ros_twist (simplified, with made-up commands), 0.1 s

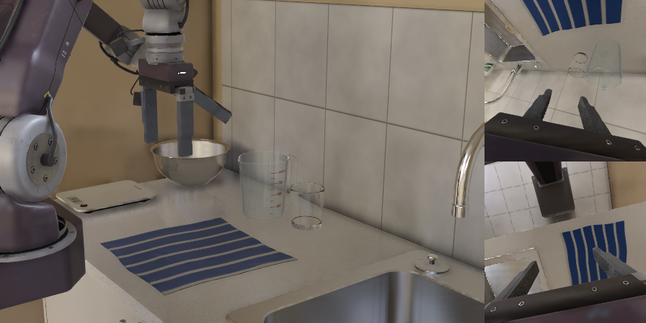R 406 36 281, 0 0 -100, 0 100 0, 110. L 656 225 269, 65 -50 -58, 54 84 -12, 55. Camera -185 -1023 575, 56 79 -26, 81 -58 0

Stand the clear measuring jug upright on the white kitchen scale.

right_twist: {linear: {x: 0.000, y: 0.000, z: 0.000}, angular: {x: 0.00, y: 0.00, z: 0.00}}
right_gripper: {position: 0.110}
left_twist: {linear: {x: 0.175, y: -0.001, z: -0.187}, angular: {x: 0.17, y: -0.49, z: 0.63}}
left_gripper: {position: 0.050}
